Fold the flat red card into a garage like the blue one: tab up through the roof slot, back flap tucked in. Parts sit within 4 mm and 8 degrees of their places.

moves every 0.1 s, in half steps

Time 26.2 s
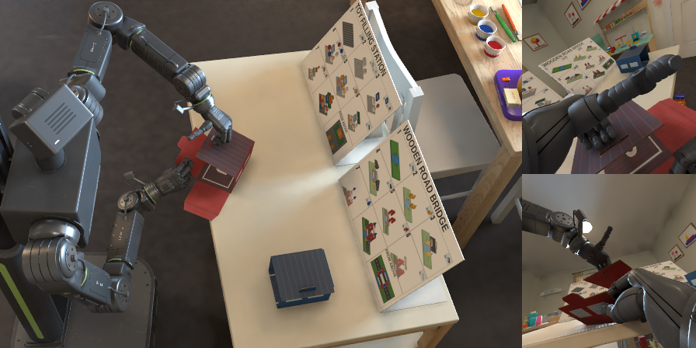C556 R476911529552513585567432469000t511536604i519543604m505545605r492534548l482534544e431915425 L498892531498597476410509542019t603499527i517468594m504466592r492469588l478463583e417843595

R512482492520500542500e501500498 Lr500499501l505502499
R514484493520500542500m498477485r499501499l500501499e505498498 Ll505502499
R515484491519500544500e513496499 Ll505501499
R516486492521500545500e518496499 L498500499l505501498
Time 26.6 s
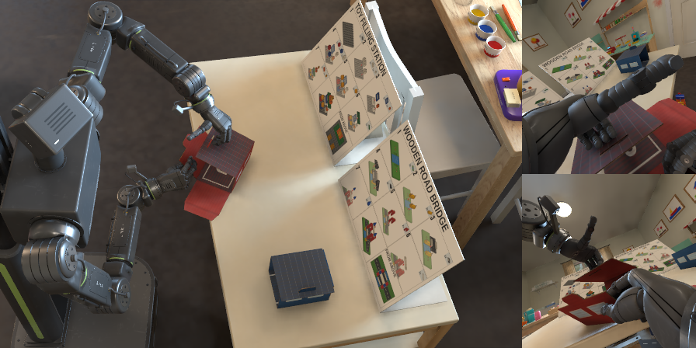C556 R478909528548516586581455463000t511536604i519543604m505545606r491535547l482535543e432915425 L497892531498597476410509542019t603499527i517468594m504466592r492468589l478464583e417843595

R516488492521500545500e513496499 Ll505501498
R517490490521500543500e513496499 Ll505501499
R517492490520500542500e519494497 Ll505502499
R520494489520500542500e528492494 Ll505502499
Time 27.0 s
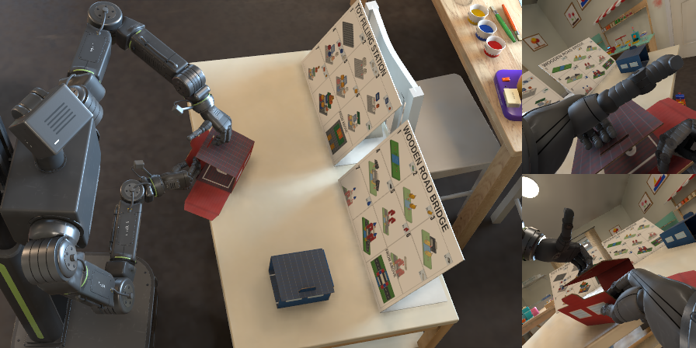C556 R481907526544517588589481459000t511536604i519543604m505545606r491535547l482535543e434914424 L497892531498597476410509542019t603499527i517468594m504466592r492468589l478463583e417843595

R520496489519500544500e533490494 Ll505502499
R522498487518500542500e528490494 Ll505501499
R520500489517500537500e525490493 Ll505501498
R517502490513500527500e518492492 Ll505501498
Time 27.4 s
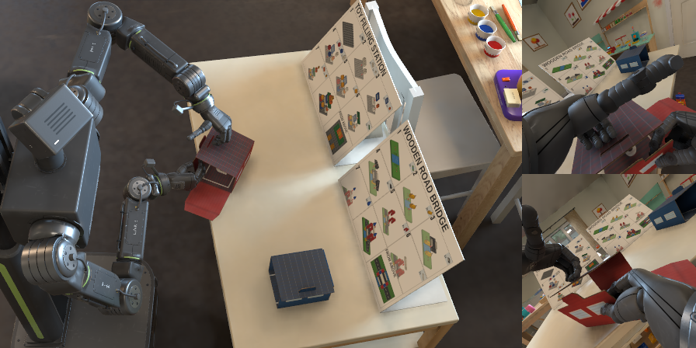C556 R485906525540517590591508459000t512536604i519543604m505545606r491535547l482535543e439912423 L497892531498597476410509542019t603499527i517468594m504466592r492468589l478464583e417843595

R512504492510500519500e512496496 Ll505501499
Ll505501499
Ll505502499
R499504497499500502500 L496498499l505502499
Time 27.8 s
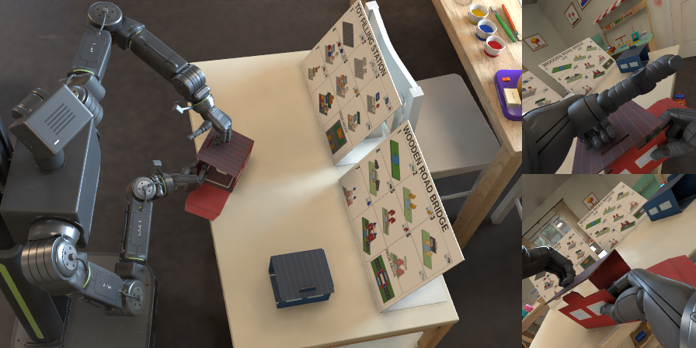C556 R486906524538517591590517459000t512536604i519543604m505545605r491535547l482535543e441912422 L497892531498597476410509542019t603499527i517468594m504466592r492468589l478463583e417843595

Ll505502499
Ll505501498
Ri496484492m498477484r500501500 Ll505501498
Ll505501499
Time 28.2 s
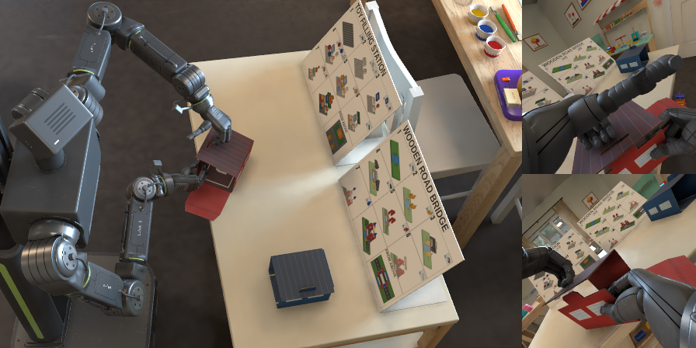C556 R486906524538517591590517459000t512536604i520543604m505545605r491535547l482535543e441912422 L497892531498597476410509542019t603499527i517468594m504466592r492468589l478464583e417843595

Ll505501499
Ll505501499
R500502500 Ll505502499
R500502500501500503500 L498502499l505502499
R501502498 Ll505502498
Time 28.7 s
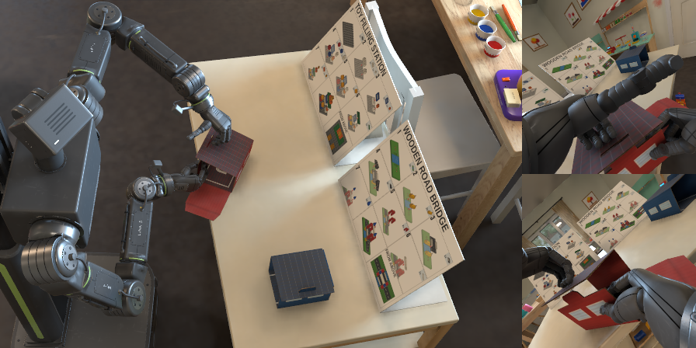C556 R486906524538517591590518459000t513536604i521543605m505544605r491536547l482535543e441912422 L497892531498597476410509542019t603499527i517468594m504466592r492468589l478464584e417844595

R501502498502500505500 Ll505501498
R503502499 Ll505501498
L499500497l505501499
R501502498 Ll505501499
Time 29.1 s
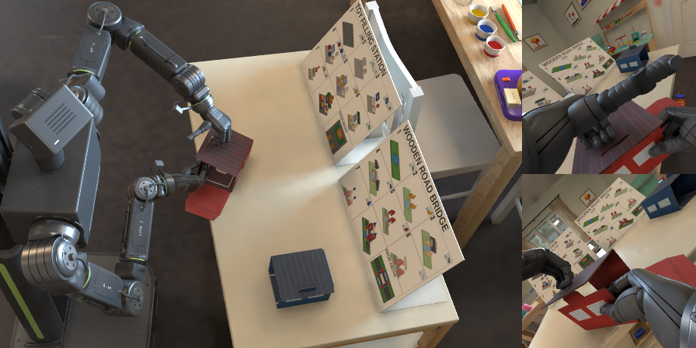C556 R487906524538517591589520459000t513536604i521543605m505544605r491536547l482535543e441912422 L497892531498597476410509542019t603499527i517468594m504466592r492468589l478464583e417844595

Ll505501499
Ll505501499
Ll505501499
Ll505502499
Ll505502499
Ll505502499
Ll505501498
Ll505501498
Ll505501498
R498502499499502497500 Ll505501499
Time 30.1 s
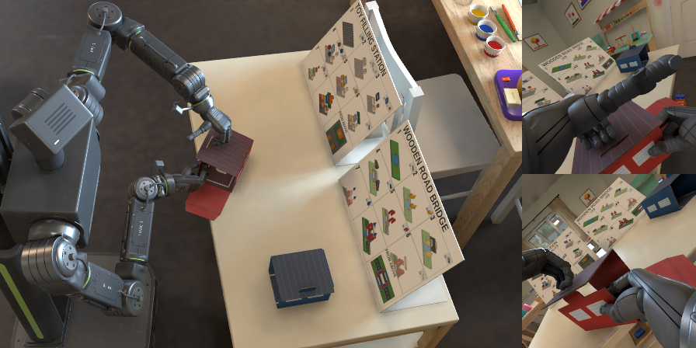C556 R487906524538517591589520459000t513536604i521543605m505544605r491536547l482535543e441912422 L497893531498597476410509542019t603499527i517468594m504466592r492468589l478464583e417844595

R498502499499500493500i494483491 L498500499l505501499
Ll505501499
R498502499498500495500 Ll505502499
Ll505502499
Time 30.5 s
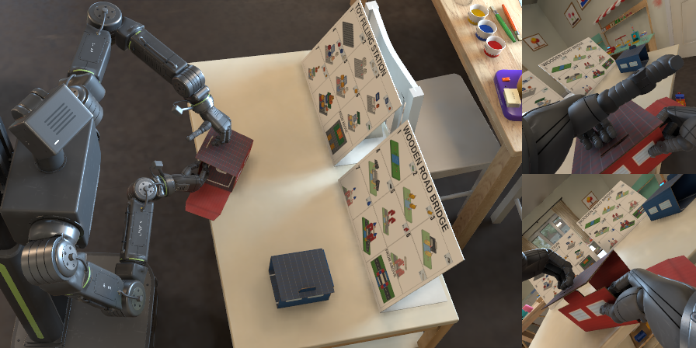C556 R487906524538517591590517459000t513536604i521543605m505544605r491536547l482535543e441912422 L497893531498597476410509542019t603499527i517468594m504466592r492468589l478464583e417844595

Ll505501499
Ll505501499
Ll505501498
Ll505501498
Ll505501499
Lr500500499l505501499
Ll505502499
Ll505502499
Ri495482490 L499502497i500501500r500500501l505502499
L499504497l505501498
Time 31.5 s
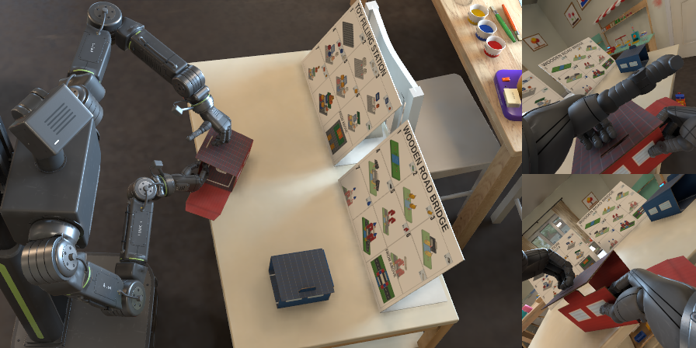C556 R487906524538517591589517459000t513536604i519544605m505544605r491536547l482535543e441912422 L497893531498597476410509542019t603499527i517468594m504466592r492468589l478464583e417844595

L499506497l505501498
L498508499l505501499
Ll505501499
Li500499501l505502499
Li500497502m500500501l505502499
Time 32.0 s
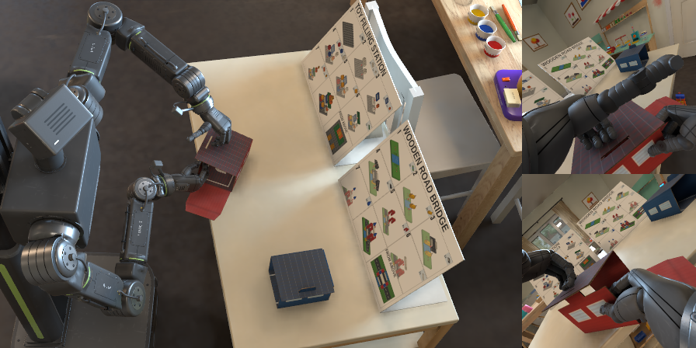C556 R487906524538517591590517459000t513536604i519544605m505544605r491536547l482535543e441912422 L497894531498597476410509542018t603499527i517469593m504466592r492468589l478464583e417844595

Li500496503r499499501l505501499
Li500495504m499501502r499498502l505501499
Li502494505l505501498
Li501494505r500497503l505502498
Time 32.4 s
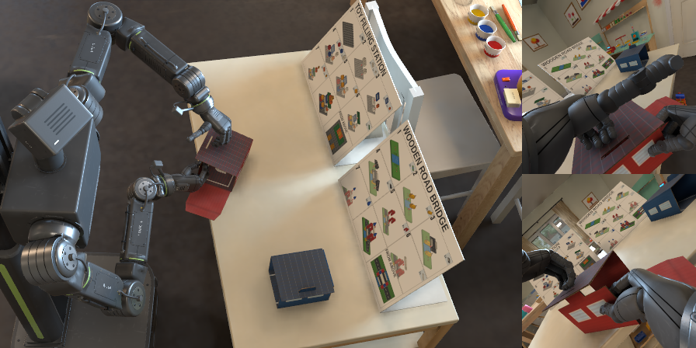C556 R487906524538517591590517459000t513536604i519544605m505544605r491536547l482535543e441912422 L497893531498597476410509542018t603499527i517468594m504468592r491467590l478464583e417843595

Lm501498502r500499502l505501499
Li500495504m501496502r500501500l505501499
L496504499i500496503m500495502r500502499l505501499
L498500499i500498502m500496501r500502498l505501499
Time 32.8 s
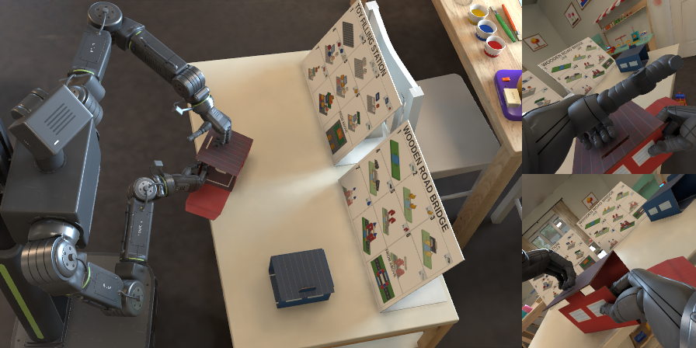C556 R487906524538517591590517459000t513536604i519544605m505544605r491536547l482535543e441912422 L497893531498597476410509542020t603499527i517466595m504465593r491468590l478464583e417844595

Rt507537475 L498496499i500500501m500499499l505501499
Li500502499m500502498l505502499
Li500503497r500499501l505502498
Li500504496m500502500l505502498
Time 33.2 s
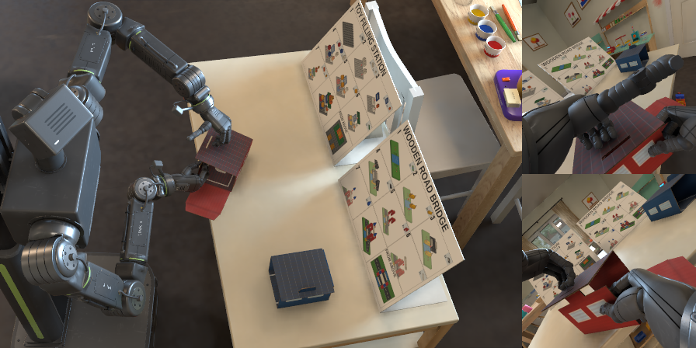C556 R487906524538517591589517459000t513536604i519544605m505544605r491536547l482535543e441912422 L497893531498597476410509542020t603499527i517468594m504465592r491469588l478464584e417844595

Li500502498m500502500l505501498
Li500499500m500501500l505501499
Ll505501499
Li500498502l505502499
Li500499501l505502499
Ll505502498
Lr500499500l505502498
Ll505501498
Rt506537475m498478483 Ll505501499
R496502500500500496500 Ll505501499
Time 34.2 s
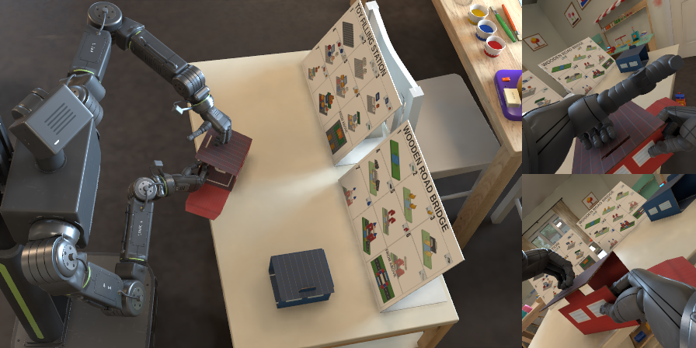C556 R487906524538517591589517459000t513536604i519544605m505544605r491536547l482535543e441912422 L497893531498597476410509542019t603499527i517468594m504466592r491467589l478463583e417844595

R496502500499500493500 Lr500501500l505502499
R496502500497500490500 Ll505502499
R496502500496500490500 Ll505502499
R496502500 Ll505502498
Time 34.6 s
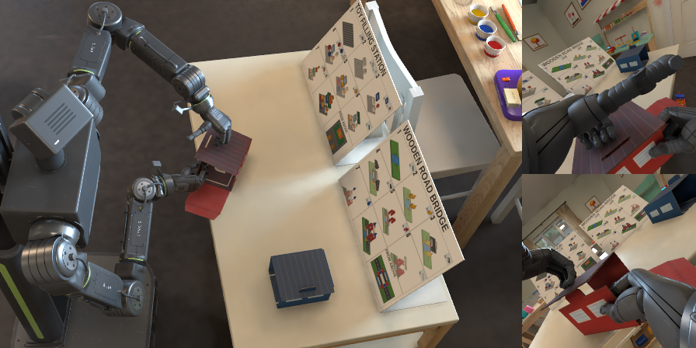C556 R487906524539516591590513459000t513536604i519544605m505544605r491536547l482535543e441912422 L497893531498597476410509542019t603499527i517468594m504466592r491468589l478463584e417844595

Ll505502498
Lr500499500l505501498
Ll505501499
Ll505501499
Ll505502499
Ll505502499
Ll505502498
Rt505537475m498478484 Ll505502498
Ll505501498
R498502499499500497500 Ll505501499
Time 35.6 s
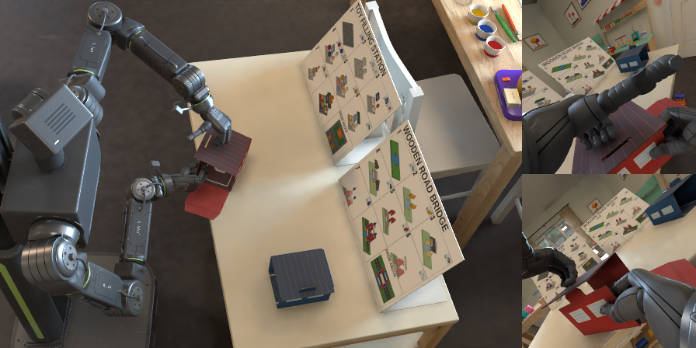C556 R486906524539517590590511459000t513536604i519544605m505544605r491536547l482535543e441912422 L497893531498597476410509542019t603499527i517468594m504466592r491467589l478463583e417844595

R498502499498500495500 L498500499l505501499
R496502500497500492500 L498502499l505502499
Ll505502499
Ll505502499
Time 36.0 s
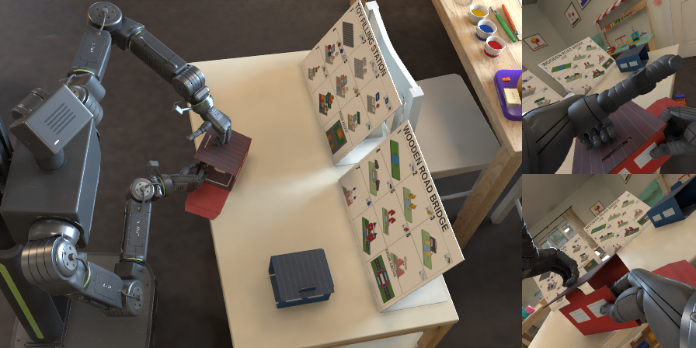C556 R486906524540516590591508459000t513536604i519544605m505544605r491536547l482535543e441912422 L497893531498597476410509542019t603499527i517468594m504466592r491467589l478463584e417844595

R498502499 Ll505502498
Ll505501498
Ll505501498
Ll505501499
Ll505502499
Ll505502499
Ll505502499
Ll505502498
Ll505502498
Rt504536476 Ll505501498
L499502497l505501499
L496506499l505501499
L496508499l505502499
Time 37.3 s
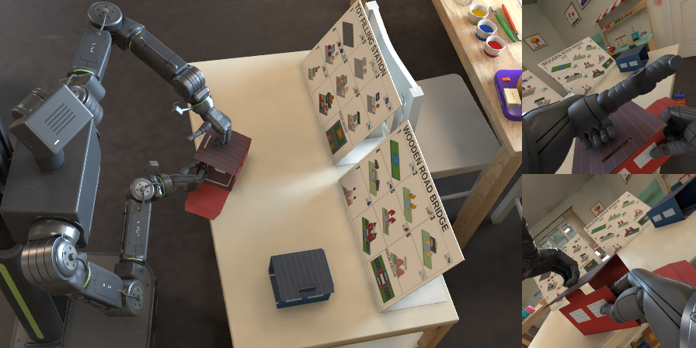C556 R486906524540516590591508459000t512536604i519544605m505544605r491536547l482535543e441912422 L497894531498597476410509542019t603499527i517468594m504466592r491467589l478463583e417844595

L496508499r500501500l505502499
Li500500501r500501501l505502499
Li500499502m500499502r500500502l505502498
Li500498504m500498504r500499503l505501498
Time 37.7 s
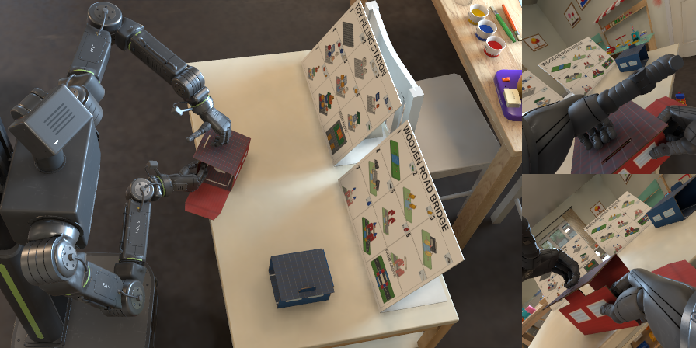C556 R486906524540516590591508459000t512536604i519544605m505544605r491536547l482535543e441912422 L497894531499597476410509542018t603499527i517469593m504467591r491469588l478464583e417844595

Lm500497504r500497505l505501498
Li500496505m500496505r500496505l505501499
Li501494505m500496504r500495505l505502499
Li502493504m499496503r498494503l505502499
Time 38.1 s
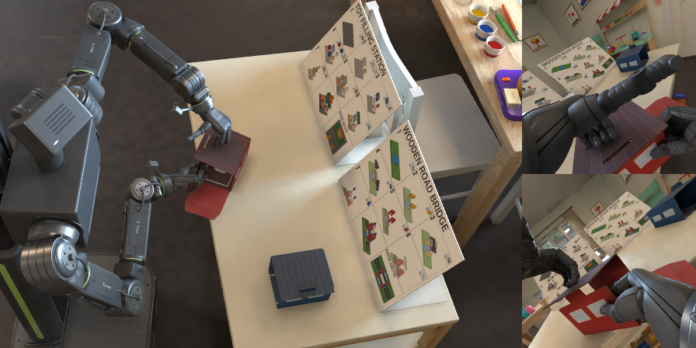C556 R486906524540516590591508459000t512536604i519544605m505544605r491536547l482535543e441912422 L497893531499597476410509542018t603499527i517469595m504466594r491468590l478463583e417844595

Li502492503m500497501l505502499
L498506499i502492502m500499499r499496500l505502498
L498500499i501493502m500502498r500498499l505501498
L498496499i500496501m500504497r500501499l505501499
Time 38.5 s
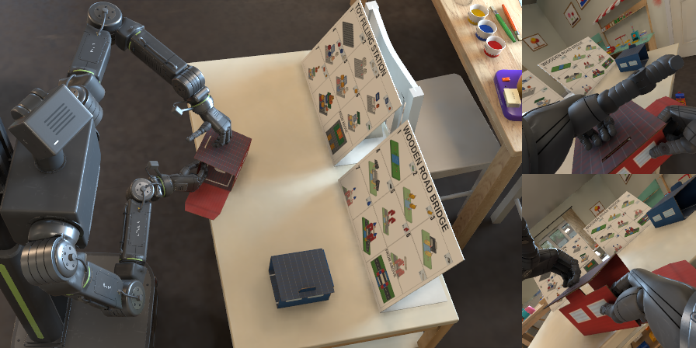C556 R486906524540516590591508459000t512536604i519544605m505543605r491536547l482535543e441912422 L497894531498597476410509542022t603499527i518464595m504464592r491464590l478464583e417844595

Li499502500m501506497r501505498l505501499
Li499508499m500502500r501504499l505502499
L499498497m500499502l505501499
Li500505498l505501499
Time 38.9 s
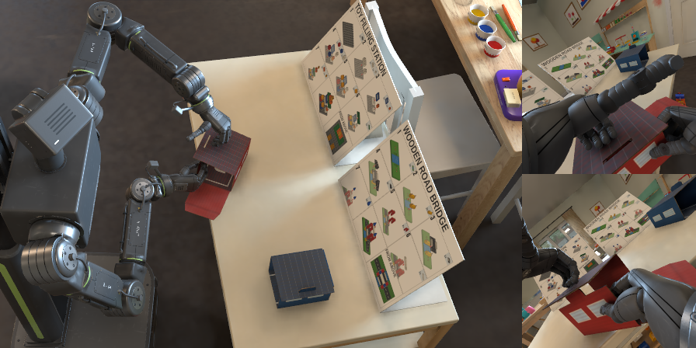C556 R486906524540516590591508459000t512536604i519544605m505544605r491536547l482535543e441912422 L497893531498597476410509542018t603499527i517469595m504468591r492468589l478464583e417844595

Ll505501499
Li500499499m500499500l505501499
Li500497500l505501499
Ll505501498
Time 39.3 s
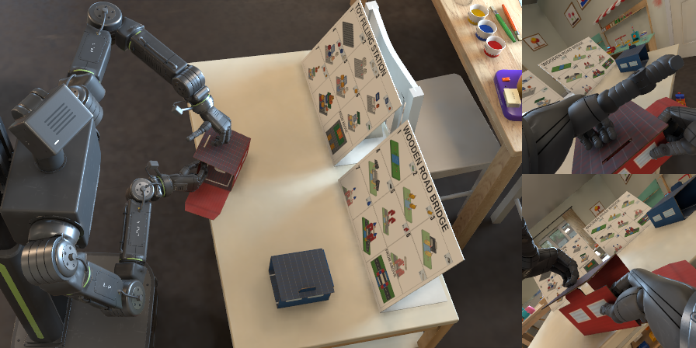C556 R486906524540516590591508459000t512536604i519544605m505544605r491536547l482535543e441912422 L497893531498597476410509542018t603499527i517469593m504467592r492468589l478464583e417844595

Li500499501l505501498
Ll505501499
Ll505501499
R498502499499500497500t503536476m498479485 Ll505501499
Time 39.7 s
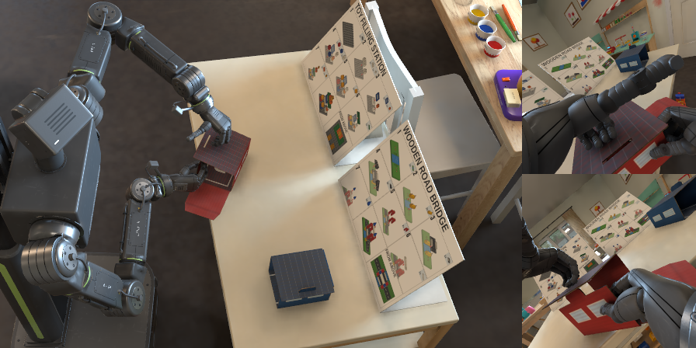C556 R486906524540516590591508459000t512536604i519544605m505544605r491536547l482535543e441912422 L497893531498597476410509542019t603499527i517468594m504467592r492468589l478464583e417844595

R496502500498500495500 Ll505501499
R496502500497500492500 Ll505501499
Ll505501499
Ll505501499
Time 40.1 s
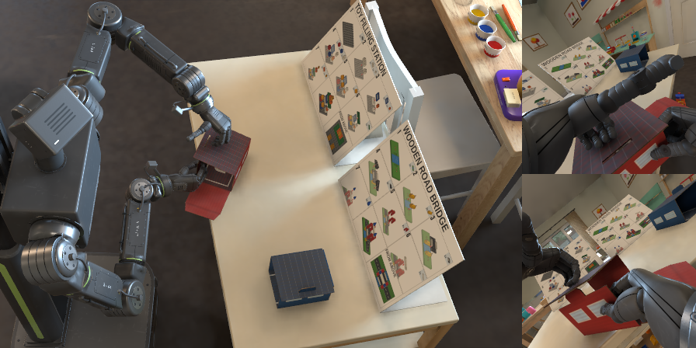C556 R486906524540516590591505459000t512536604i519544605m505544605r491536547l482535543e441912422 L497893531498597476410509542019t603499527i517468594m504467592r492468589l478464583e417844595

Ll505501499
L499498497l505501499
Ll505501499
Ll505501498
Ll505502498
Ll505501499
Ll505501499
Ll505501499
Ll505501499
L498500499l505501499
L496500500l505501499
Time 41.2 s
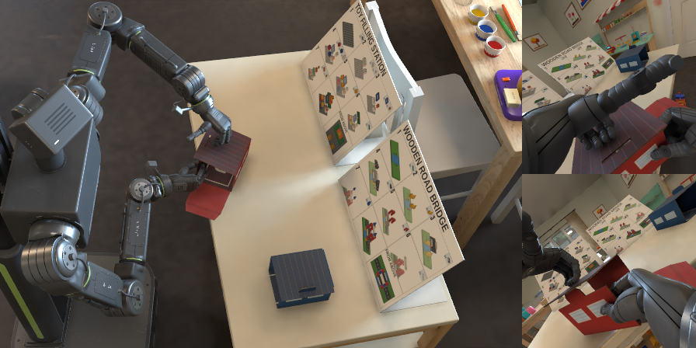C556 R486906524540516590591504459000t512536604i519544605m505544605r491536547l482535543e441912422 L497893531498597476410509542019t603499527i517468594m504467592r492468589l478464583e417844595

L494502500l505501499
L494506500l505501499
Ll505501499
L498504499l505502499
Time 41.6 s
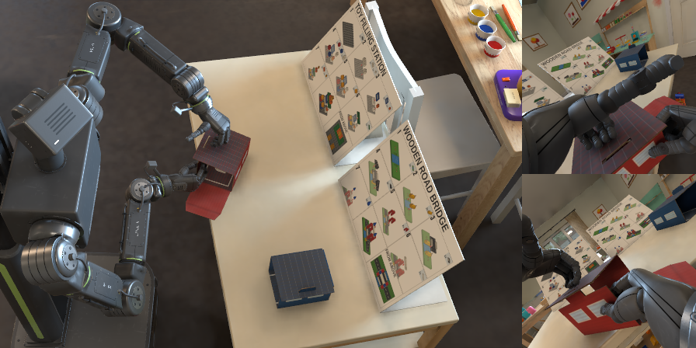C556 R486906524540516590591504459000t512536604i519544605m505544605r491536547l482535543e441912422 L496894531498597476410509542019t603499527i517468594m504467592r492468589l478463583e416844595

Ll505502498
Ll505501498
Ll505501499
Ll505501499
Ll505501499
Ll505501499
Ll505501499
Ll505501499
L498500499500496500500l505501499
R496502499500500496500e506496500 L496504500500486500500l505501499
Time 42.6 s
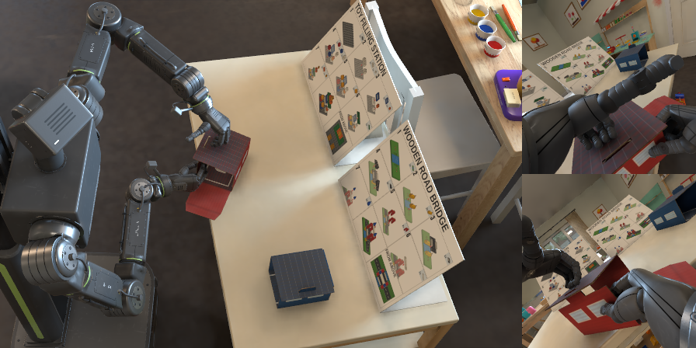C556 R486906524540516590591504459000t512536604i519544605m505544605r491536547l482535543e441912422 L496894531498597476409509541019t603499527i517468594m504467592r492468589l478464583e416844595

R496502500497500492500 L493506501500476500500l505501498
R494502500496500490500 L490508503500478500500l505501498
R495502502496500490500 L489506500l505501499
R496502500497500492500 L491504501l505501499
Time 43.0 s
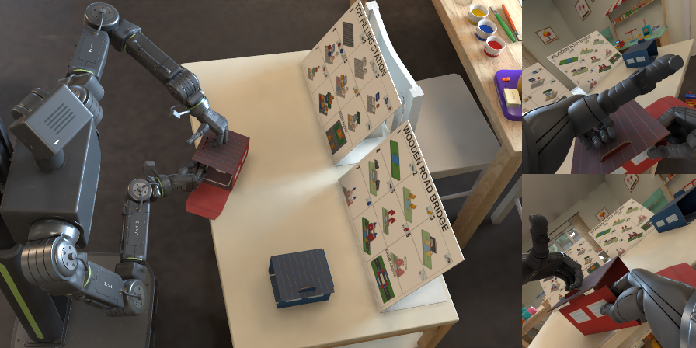C556 R485906524541516590591500459000t512536604i519544605m505544605r491536547l482535543e442911422 L495895532501597476405509531019t603499527i517468594m504467592r492468589l478464583e414845595

Ll505501499
L498500499l505501499
Ll505501499
Ll505501499
Ll505501499
Ll505501499
Ll505502499
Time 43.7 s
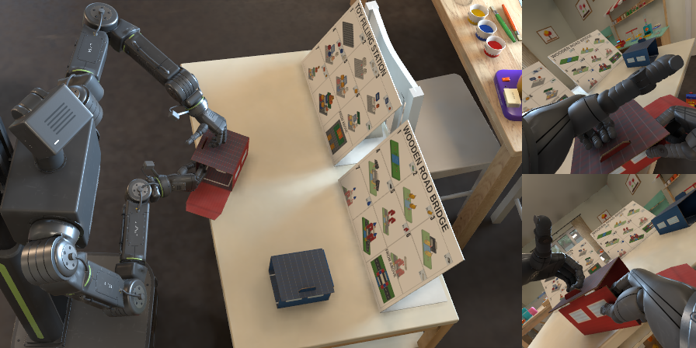C556 R485906525541516590591498459000t512536604i518544605m505544605r491536547l482535543e442911422 L495896532501597476405509531019t603499527i516468594m504467592r492468589l478464583e414845595

Ll505502499
Ll505501498
L498502499l505501498
L498510499l505501499
L498514499l505501499
L496516499l505501499
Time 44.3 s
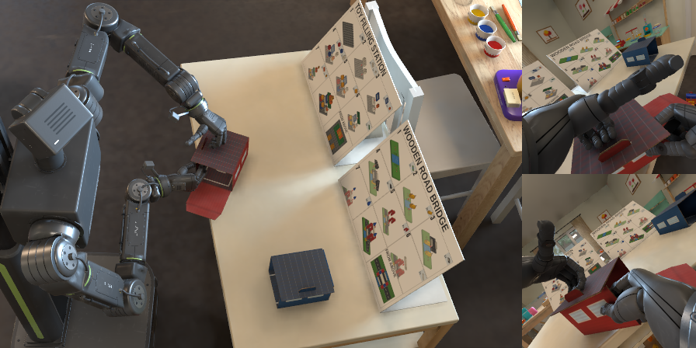C556 R485906525541516590591498459000t512536604i518544605m505544605r491536547l482535543e442911422 L495897532501597476405509531019t603499527i516468594m504467592r492468589l478464583e414845595

L496514499l505501499
Li500499500l505501499
L498504499m500499502r499499501l505501499
L498494499501502503500i501497503m500498504r499498503l505501499
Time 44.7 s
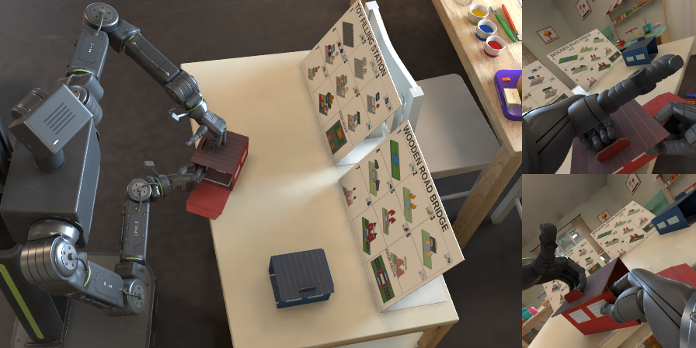C556 R485906525541516590591498459000t512536604i518544605m505544605r491536547l482535543e442911422 L495898532501597476405509531018t603499527i516469593m505467591r491469588l478463583e414845595

L498480499503506508500i502496504m500497505r500497504l505501499
L498462499504512510500i502496504m500496505r500496504l505502498
L492448499506516513500i500499501m500499502r500499500l505502498
L479444498505518515500i499502498m500501498r500501498l505502498
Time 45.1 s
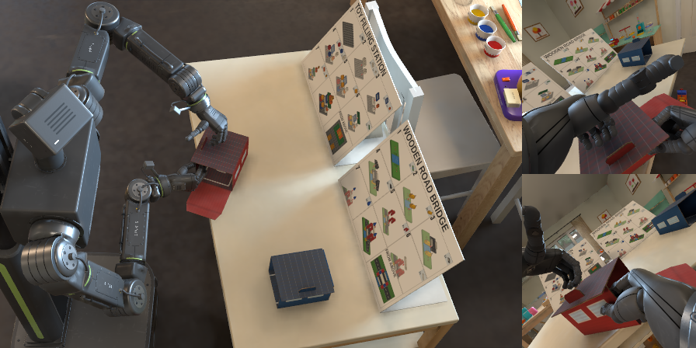C556 R485906525541516590591498459000t512536604i518544605m505544605r491536547l482535543e442911422 L494892532494598479407502537021t603499527i517465596m504464596r491466591l478464583e415844595

L470450499505516515500m500502497r500502498l505501499
L470460501504512510500m500502497l505501499
L477474499503508508500i500501499r500501499l505501499
R498500499 L487486499l505502499
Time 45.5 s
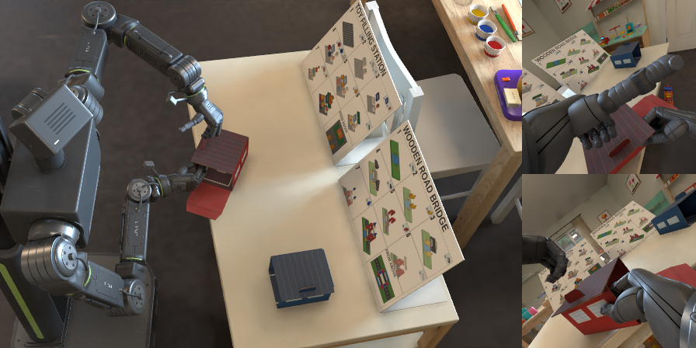C556 R485906525541516590591498459000t512536604i518544605m505544605r491536547l482535543e442911422 L489886533487597482410496543019t603499527i517468594m504466593r491467589l478463583e414843595

Ll505502499
Ll505502498
Ll505501498
Ll505501498
Rt502528484i498486492m498483489 Lt497505514i501485508m499486508r499486509l502484508
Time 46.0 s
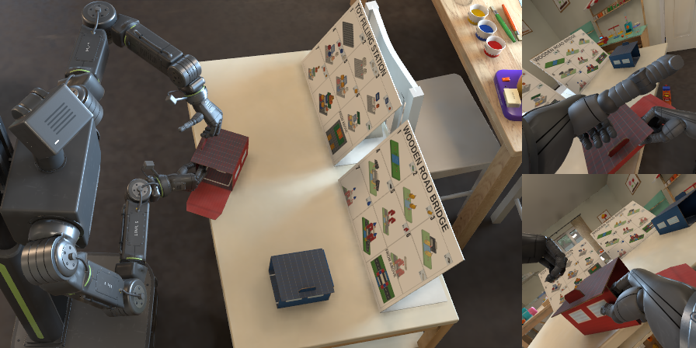C556 R485906525541516590591498459000t512536604i518544605m505544605r491536547l482535543e442911422 L489885533486597482410495544020t603499527i517467594m504466593r491467590l478463583e414843595

Rt500510496i500495498m499494497 L498498499t484512541i501466512m499467513r498465513l499468509
Rt500499500i500501500m500501500 L498496499t463511558i501469509
Rt500499500i500501500m500501500 Lt439504557
Rt500499500i500502500m500501500 Lt425492537
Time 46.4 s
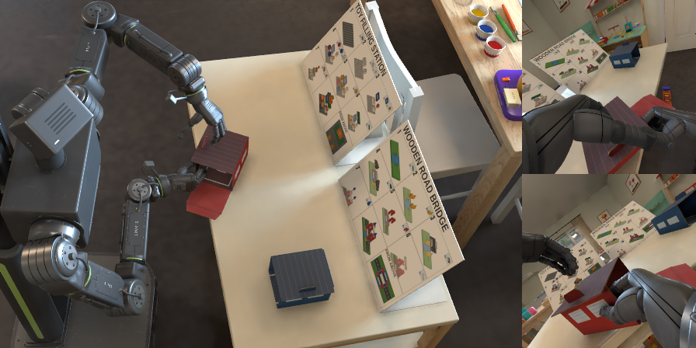C556 R485906525541516590591498459000t512533604i518546605m505546606r491536547l482535543e442911422 L489885533486597482410495544064t554511595i518434605m503434605r489433602l477432592e414843595

Rt500499500i500502500m500502500
R497500497t500495500i500505500m500505500r500499501l500500501 Lt472489504
R496498488t500488500i500511500m500511499r500498503 Lt492489500
R492496477t500484500i501515500m500514499r500499505l500499503 Lt498490500
